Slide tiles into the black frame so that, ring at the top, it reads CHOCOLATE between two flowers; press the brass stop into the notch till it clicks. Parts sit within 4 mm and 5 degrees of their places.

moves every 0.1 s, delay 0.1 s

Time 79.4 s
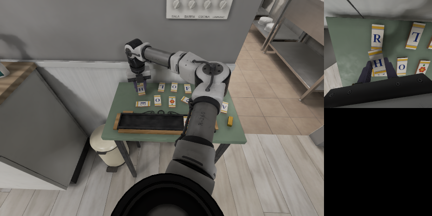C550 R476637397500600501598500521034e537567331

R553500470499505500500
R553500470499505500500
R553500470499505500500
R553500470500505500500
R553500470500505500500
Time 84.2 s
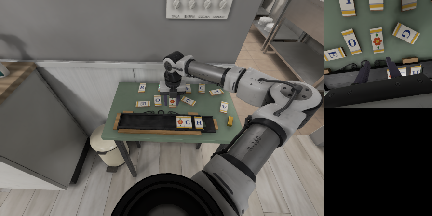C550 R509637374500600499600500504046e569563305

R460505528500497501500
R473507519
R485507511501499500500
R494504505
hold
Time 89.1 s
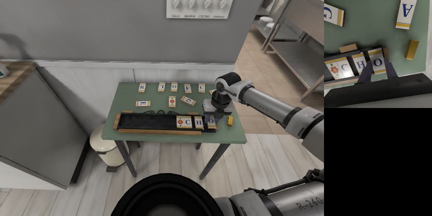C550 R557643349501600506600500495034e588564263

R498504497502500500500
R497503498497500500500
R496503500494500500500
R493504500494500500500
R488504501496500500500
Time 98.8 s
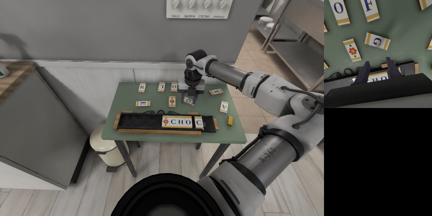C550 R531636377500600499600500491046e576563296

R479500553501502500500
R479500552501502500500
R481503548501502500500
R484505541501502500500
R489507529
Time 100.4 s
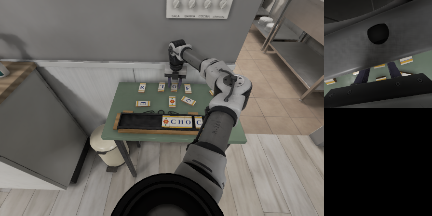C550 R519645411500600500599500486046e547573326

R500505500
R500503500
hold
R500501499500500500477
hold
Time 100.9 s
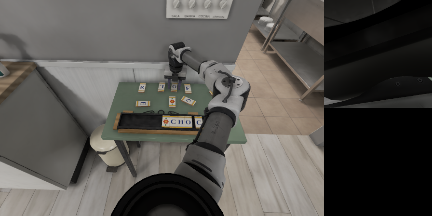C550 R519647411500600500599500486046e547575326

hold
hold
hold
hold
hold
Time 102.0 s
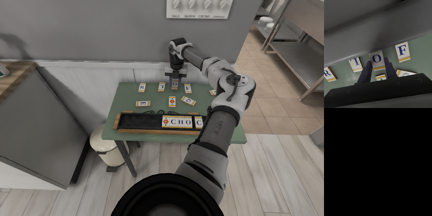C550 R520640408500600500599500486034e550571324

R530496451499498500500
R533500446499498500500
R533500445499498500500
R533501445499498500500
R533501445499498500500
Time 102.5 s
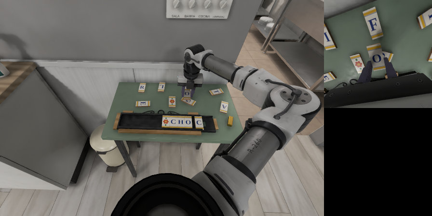C550 R535637383500600501599500489034e572565301

R532501446499498500500
R532502447499497500500
R529505451
R525507458500498500500
R518508471
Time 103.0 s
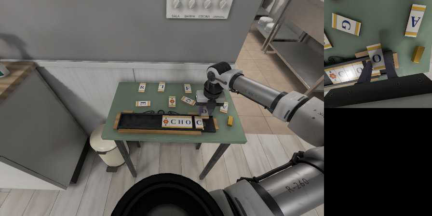C550 R551638354500600500600500493034e585562272

R511508483
R505505492499500500500
hold
R500500500
hold
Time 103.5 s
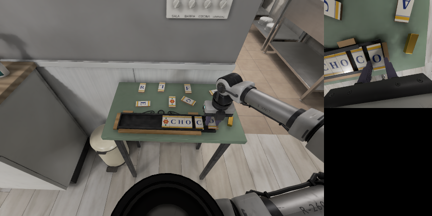C550 R556641345500600500600500495034e588563263

hold
R500505502505500500500
R500510502509500500500
R499509500507500500500
R499505498
R498503498498500500500
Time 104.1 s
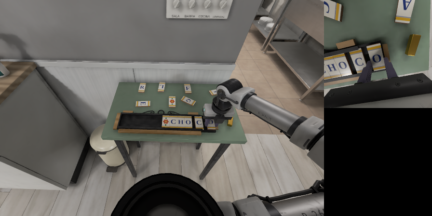C550 R556644346500600508600500495034e588565259

R496502499494500500500
R493503500494500500500
R488503501495500500500
R479503501
R473502501499500500510
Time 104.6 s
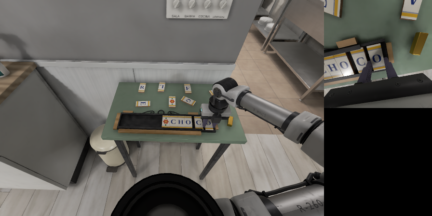C550 R553645346500600501600500495034e588565265

R475502501500500500506
R482502501
R490501500
hold
R499499500
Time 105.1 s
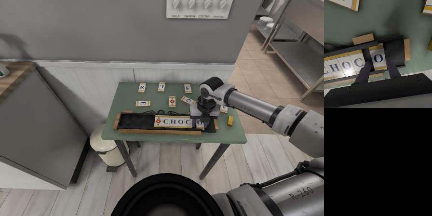C550 R543646346500600500600500494041e586564270

hold
hold
hold
R500491500e501498497
R499481502500500500506e499494500
R493478510
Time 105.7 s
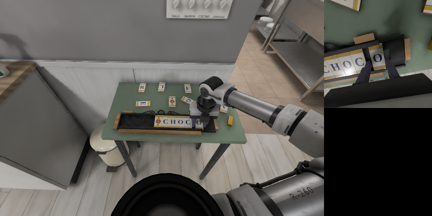C550 R543644346500600500600500495040e586564270

R486481521500501500500
R477489534
R472496542500502500500
R469500545
R469500546500502500500
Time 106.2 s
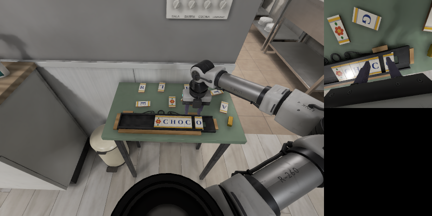C550 R534637360500600500600500493046e581562285

R470500546500502500500
R470500546
R469500546501502500500
R469500546501502500500
R469500546501502500500
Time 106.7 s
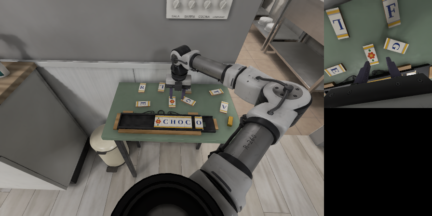C550 R518637385500600499599500489046e565565310

R470501545501502500500
R472503542
R476504536501501500500
R484506526501501500500
R492507515
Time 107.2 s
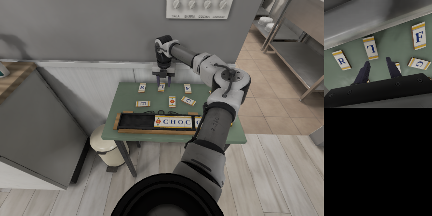C550 R502638408500600499599500487046e543569328

R497505507
hold
hold
hold
hold
R501509500
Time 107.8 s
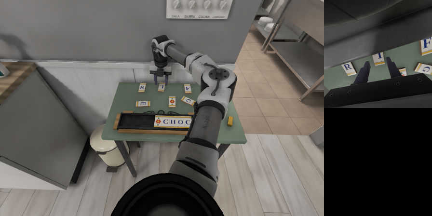C550 R500640412500600500599500486046e539571330

R500517501
R500517501
R500512500
R500507500
R500505500
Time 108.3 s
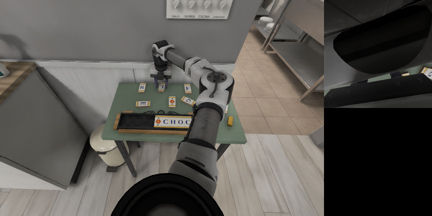C550 R500646412500600500599500486046e538574331

R500503500
hold
R500500500
R500500500500500500477
hold
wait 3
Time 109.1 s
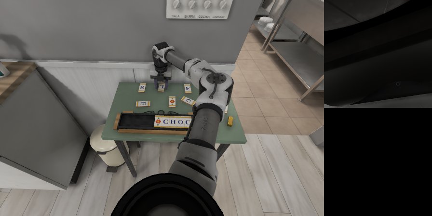C550 R500647412500600500599500486037e538575331

hold
hold
hold
R500490500
R501480499500502500500
R507476492500511500500
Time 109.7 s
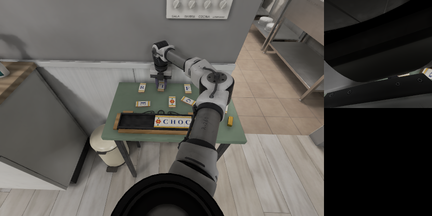C550 R500645412500600500599500486034e538574331

R515479484500522500500
R524487476500534501500
R529494471500543501500
R531499468499547500500
R531500467499548500500
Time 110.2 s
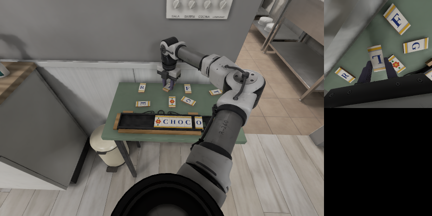C550 R511637400500600501576501435034e551567322

R531501467499548500500
R531500467500548500500
R531500467500548501500
R531500467500547501500
R531500468499547500500
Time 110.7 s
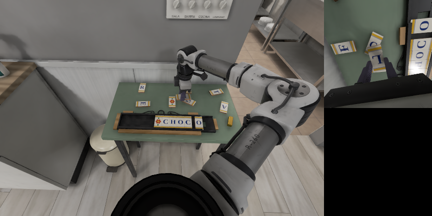C550 R527637382500600501496501400034e568562306

R531500468499548500500
R531500467500548500500
R531500467500548500500
R531501468499548500500
R530503468499547500500
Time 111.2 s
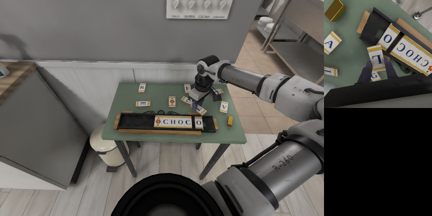C550 R544637365500600500420500441034e579555287

R528505471500543500500
R524507475500537500500
R517508482500526500500
R509507490500515500500
R504504496
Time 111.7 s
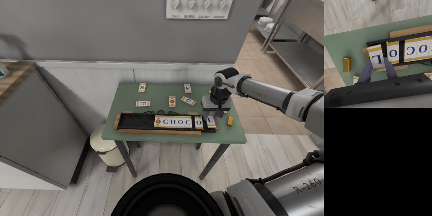C550 R556640351500600500400500502034e583551271

hold
R500501500500500500500
hold
hold
hold
R500505500495500500500
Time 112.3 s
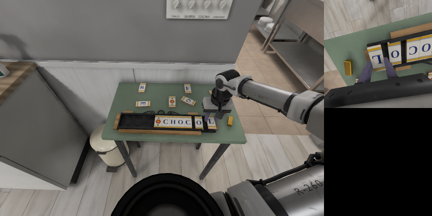C550 R557641351500600500400500505034e584551270

R501510500491500500500
R501509502493500500500
R499505503
R498503502503500500500
R496503501506500500500
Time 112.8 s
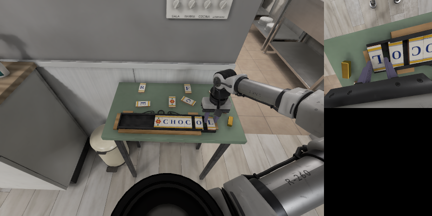C550 R557645351500600491400500505034e583553276

R493504501506500500500
R488504500504500500500
R478504500502500500500
R472503500500500500510
R474503500500500500506
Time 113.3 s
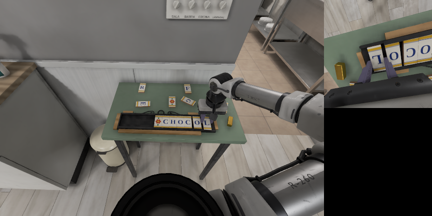C550 R551646352500600500400500505034e583553275

R481502500
R490502500
hold
hold
R500500500
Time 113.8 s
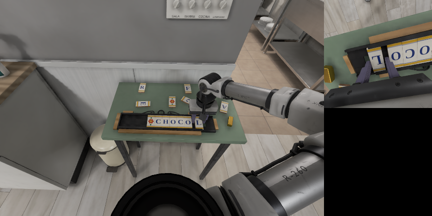C550 R543646352500600500400500505040e582553278

hold
hold
R500490500
R502481501500501500506
R511478507500503500500
R523482514500506500500
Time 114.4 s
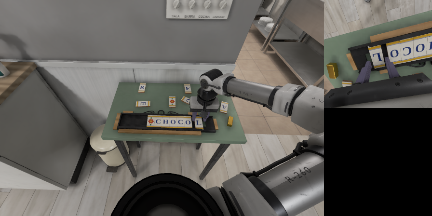C550 R544641353500600500400500506040e581550277

R536489521500509500500
R545496527500511500500
R549500530500512500500
R548501529500512500500
R545503527500511499500
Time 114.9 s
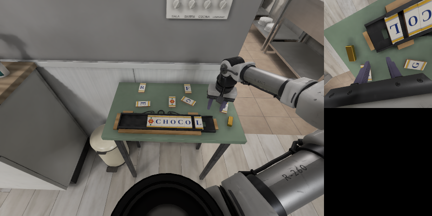C550 R566637365499600499403500525046e581552279

R539505523501510499500
R526507516501507500500
R515507510500504500500
R507505505
hold
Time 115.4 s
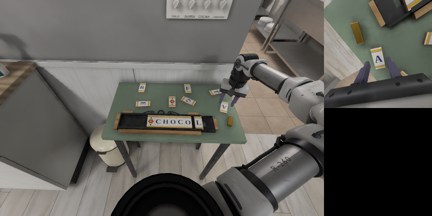C550 R581640374499600499407500538046e580558286

hold
hold
hold
R500508501
R499515502501501500500
R499516502
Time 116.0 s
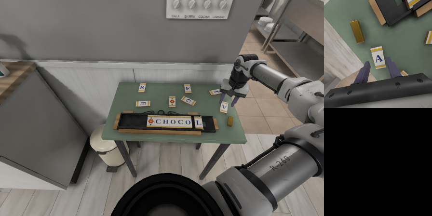C550 R581641374500600500407500538046e580559287

R500511501
R500507500
R500505500
R500503500
hold
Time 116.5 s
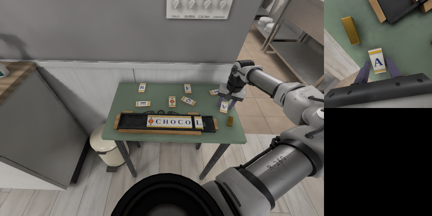C550 R581647374500600500408500538046e580562287

R500500499500500500477
hold
R500500500
hold
hold
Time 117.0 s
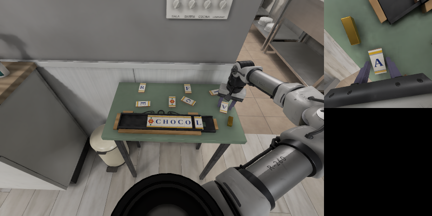C550 R581647374500600500408500538039e580563287

hold
hold
hold
R500490500
R500480499500498500500
R498476497500489500500
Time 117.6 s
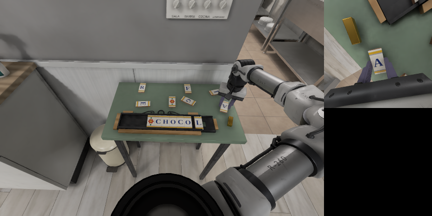C550 R581644374500600500408500538034e580562287

R495479494500477500500
R491488491499465500500
R489496489500456500500
R489500488500452500500
R489500487500452500500
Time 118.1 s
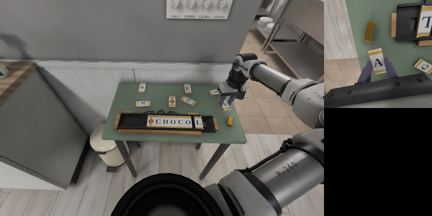C550 R577637370500600500402500480034e581558283

R488500487500452500500
R488501487500452500500
R488500488499452500500
R489500488499451500500
R489500488500451500500
